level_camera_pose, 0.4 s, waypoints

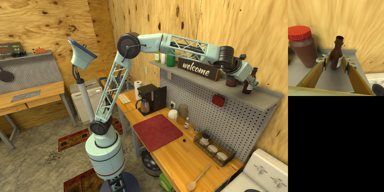R 644 385 752, 77 57 28, 34 0 -94, 46. Base. Camera 2033, -3 51 86, 100 6 0
R661596438577557528534500406046 B500500500

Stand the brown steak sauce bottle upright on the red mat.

R661596438577558528534500406036
